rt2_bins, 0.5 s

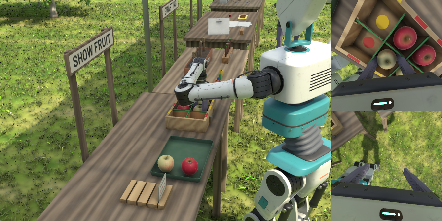R 377 -341 326, 0 0 -100, 0 -100 0, 128. L 493 169 46, 0 0 -100, 100 -8 0, 69. Base. Camera -846 1275 926, 74 -50 -45, -57 -82 -4

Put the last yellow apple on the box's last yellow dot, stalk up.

0 128 128 128 128 128 128 0 111 154 177 128 128 128 84 128 128 128
